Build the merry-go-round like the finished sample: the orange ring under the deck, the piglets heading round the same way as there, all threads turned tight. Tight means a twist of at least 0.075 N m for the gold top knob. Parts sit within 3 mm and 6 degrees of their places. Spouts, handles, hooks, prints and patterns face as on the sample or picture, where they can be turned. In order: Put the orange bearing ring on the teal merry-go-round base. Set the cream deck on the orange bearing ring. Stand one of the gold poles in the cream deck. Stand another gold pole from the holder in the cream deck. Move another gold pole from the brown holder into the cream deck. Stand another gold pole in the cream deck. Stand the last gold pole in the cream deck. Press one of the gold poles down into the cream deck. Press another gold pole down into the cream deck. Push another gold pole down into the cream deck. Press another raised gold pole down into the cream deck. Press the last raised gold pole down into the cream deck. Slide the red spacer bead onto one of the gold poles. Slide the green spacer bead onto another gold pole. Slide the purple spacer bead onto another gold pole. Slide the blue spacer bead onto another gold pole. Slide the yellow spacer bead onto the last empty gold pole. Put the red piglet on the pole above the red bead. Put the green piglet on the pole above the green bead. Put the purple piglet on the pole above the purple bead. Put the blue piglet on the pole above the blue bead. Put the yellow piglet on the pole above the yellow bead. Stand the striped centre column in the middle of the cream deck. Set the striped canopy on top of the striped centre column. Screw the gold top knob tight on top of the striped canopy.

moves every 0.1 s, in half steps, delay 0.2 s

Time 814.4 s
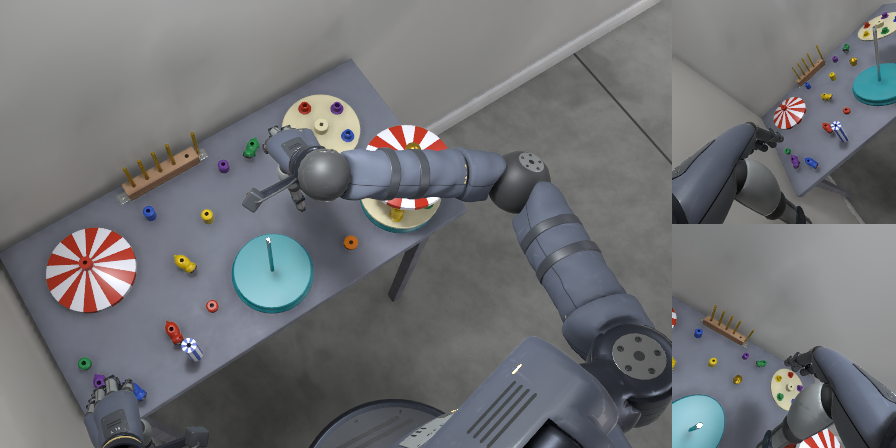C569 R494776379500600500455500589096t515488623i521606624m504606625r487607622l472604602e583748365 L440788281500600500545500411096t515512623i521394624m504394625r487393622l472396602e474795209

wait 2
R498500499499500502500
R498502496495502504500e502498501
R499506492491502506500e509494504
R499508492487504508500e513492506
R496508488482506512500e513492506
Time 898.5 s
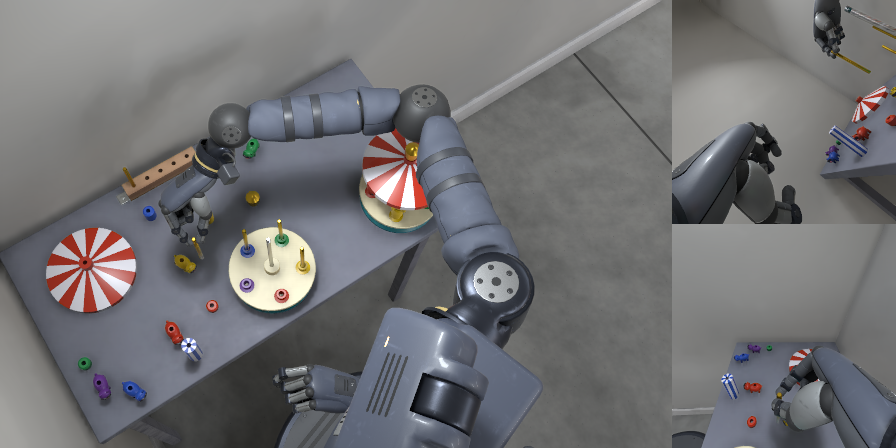C569 R455800358514584448404500474000t515536624i516554625m506545562r490543555l478542551e549761400 L494819296421560485562575476025t516481607i517425607m506457574r490460566l479461559e526827221

R538508480501462498500e488500496
R539506479498462499500
R539506479498462499500
R539508479500462500500
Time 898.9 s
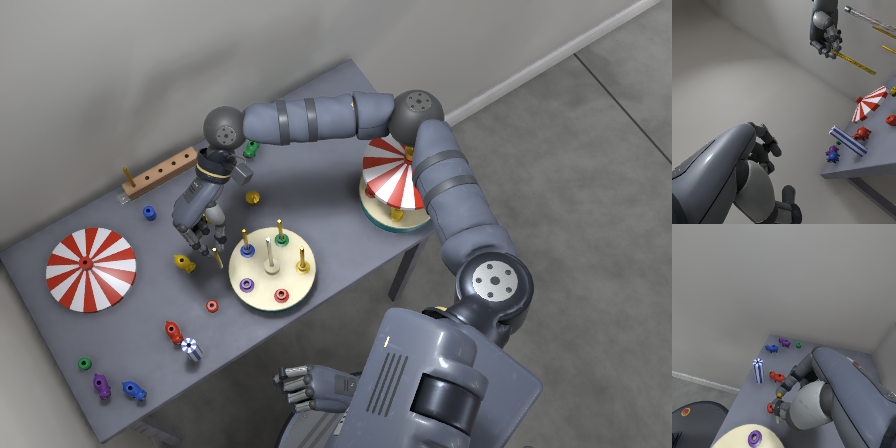C569 R463802354529584454415500447000t515536624i516554625m506545562r490543555l478542551e547762399 L494819296421560485562575476025t516481607i517425607m506457574r490460566l479461559e526827221

R541508480500462500500
R541508480501462498500
R539508479501462498500
R539508479500462500500e485502494
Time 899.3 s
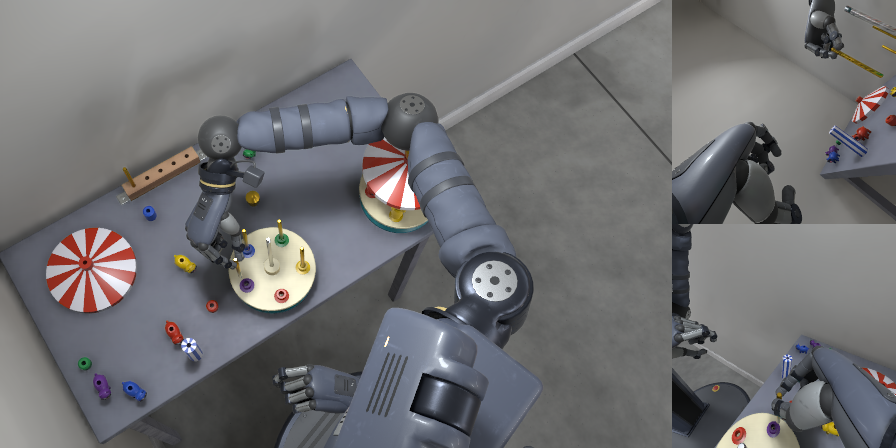C569 R471803350539584463431500427000t515536624i516554625m506545562r490543555l478542551e545764398 L494819296421560485562575476025t516481607i517425607m506457574r490460566l479461559e526827221

R541508480500462500500e486498495
R541506480500462500500e486500495
R539508479501464498500e483504493
R533512481501468498500e487506494
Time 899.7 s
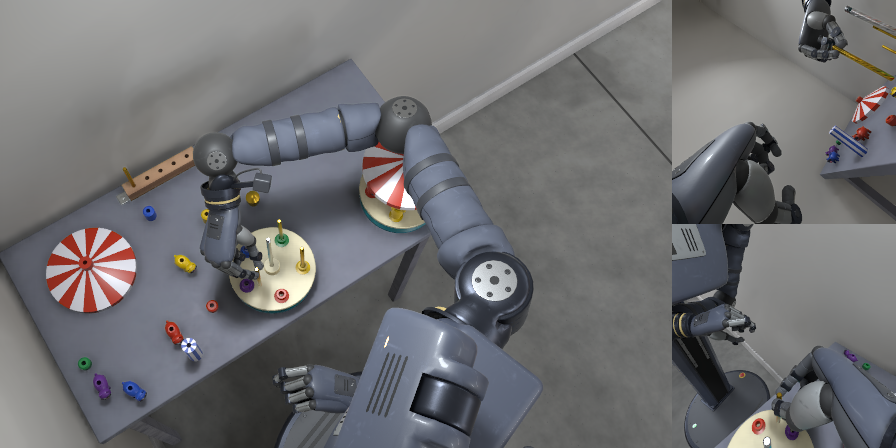C569 R482805346549584478458500409000t515536624i516554625m506545562r490543555l478542551e542765397 L494819296421560485562575476025t516481607i517425607m506457574r490460566l479461559e526827221

R526518487498476499500e493508495
R517518493498486499500
R508514496500492500500
hold
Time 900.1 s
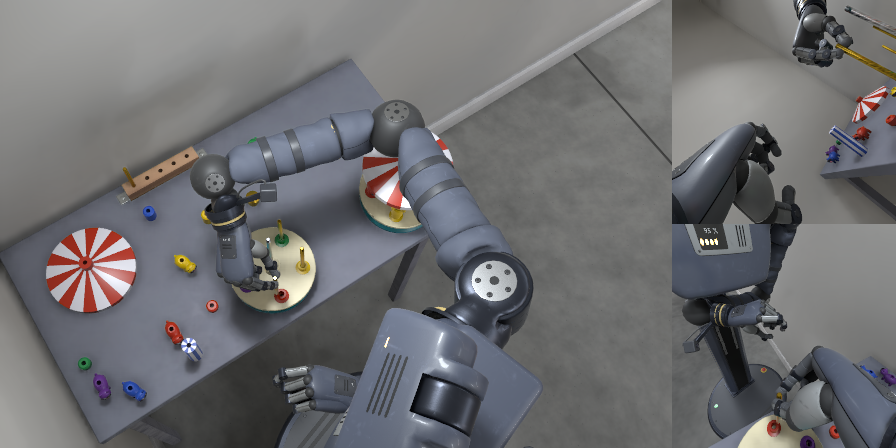C569 R489807343553584489479501402000t515536624i516554625m506545562r490543555l478542551e540766396 L494819296421560485562575476025t516481607i517425607m506457574r490460566l479461559e526827221

R501502498
hold
hold
R500504507498500499500
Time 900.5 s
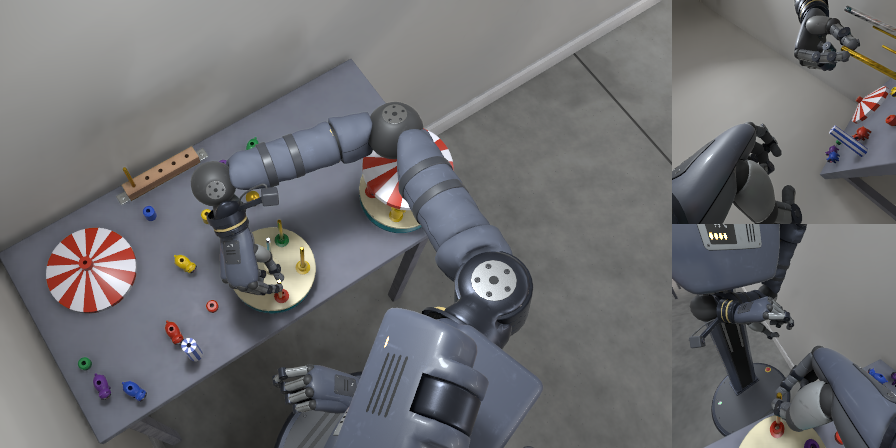C569 R490810342554584492484501401000t515536624i516554625m506545562r490543555l478542551e539767396 L494819296421560485562575476025t516481607i517425607m506457574r490460566l479461559e526827221

R500508514496500499500
R501508513
R501508506
R500510500
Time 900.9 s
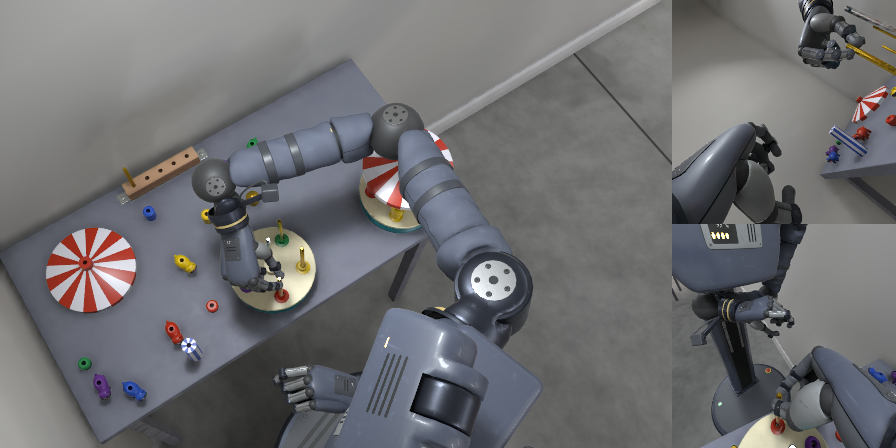C569 R490811344554584491484499401000t515536624i516554625m506545562r490543555l478542551e540767396 L494819296421560485562575476025t516481607i517425607m506457574r490460566l479461559e526827221

R498512499t503513496i502489496
R500514500
R500512500
R500502500
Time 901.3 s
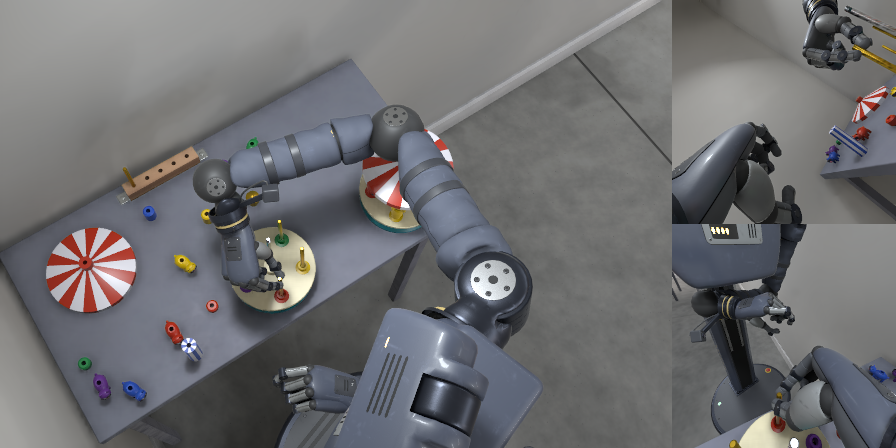C569 R490813344554584490484499401000t516536624i516554625m506545562r490543555l478542551e540769396 L494819296421560485562575476025t516481607i517425607m506457574r490460566l479461559e526827221

R500496500
hold
hold
hold
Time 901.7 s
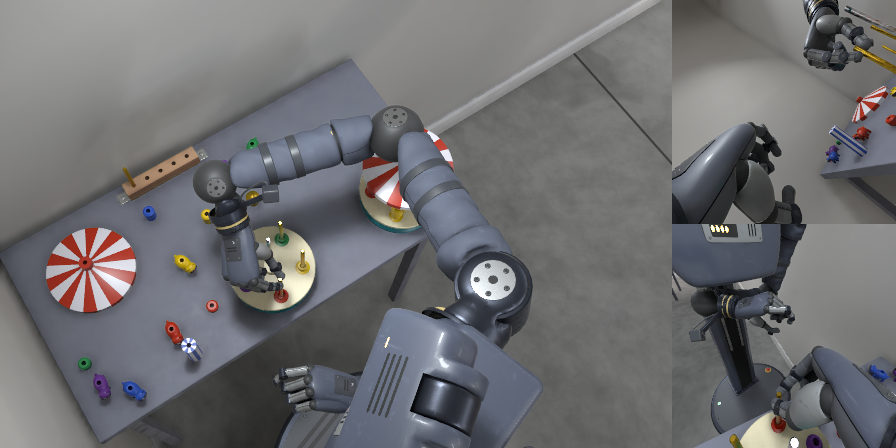C569 R490813344554584490484499401000t516537624i517554626m506545562r490543555l478542551e540769395 L495819296421560485562575476025t516481607i517425607m506457574r490460566l479461559e526827221

Rt501506498i501494498
Rt501500500i500499500
Rt500498500i500502500
Rt500497500i500503500
Rt500497500i500504500
Rt500495500i499507500m500500502r500499502l500499501
Rm500497504r500496504l501497503
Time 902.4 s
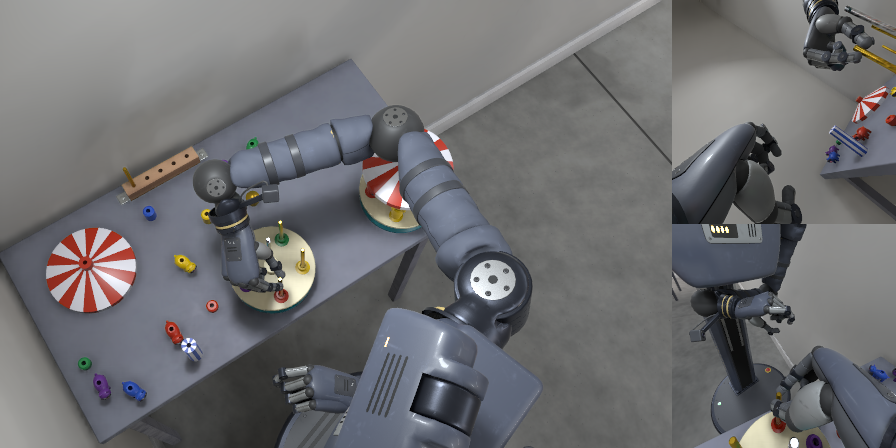C569 R490813344554584490484499401001t516534624i517556626m506545562r490543555l478542551e540769395 L494819296421560485562575476025t516481607i517425607m506457574r490460566l479461559e526827221

Rt499497500m500499507r500499505l501498505
Rt499500500m500500504r500499503
Rm500500503r500500506
R500488500m500501504l500501503
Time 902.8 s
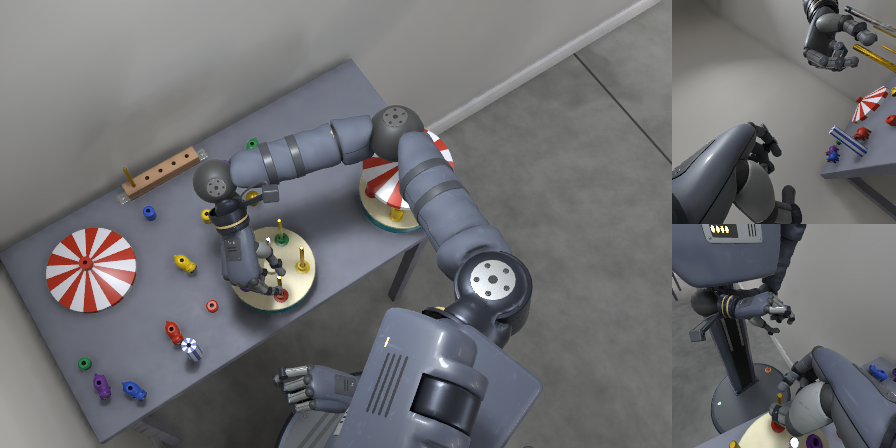C569 R490813344554584490484499401008t516530624i516562626m506543566r490540559l479539554e540769395 L494819296421560485562575476025t516481607i517425607m506457574r490460566l479461559e526827221

R497468500r500499505l500500503
R489460502500508500500m500501504r500500502l500500502
R480466503500520500500r500500501l500500502
R475474507500528500500l500500501
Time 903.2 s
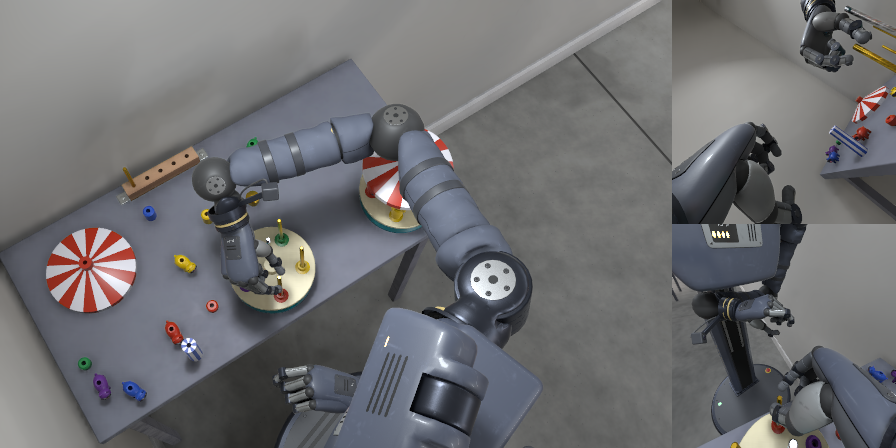C569 R490810344554584490484499401008t515530624i516563626m507544571r490540565l479540558e540768396 L494819296421560485562575476025t516481607i517425607m506457574r490460566l479461559e526827221

R470478511500530500500m500499501e511482508
R468482514500532500500
R469488517500532500500
R468494521500534500500
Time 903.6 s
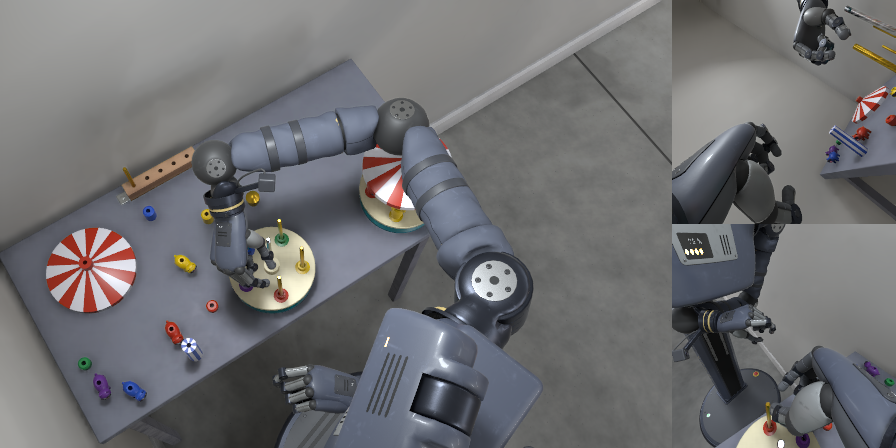C569 R486804345552584482469499405008t515530624i516563626m507544573r490540566l478540559e542764397 L494819296421560485562575476025t516481607i517425607m506457574r490460566l479461559e526827221

R466498527500536500500
R464500531500538500500
R465502532500538500500
R465504532500538500500
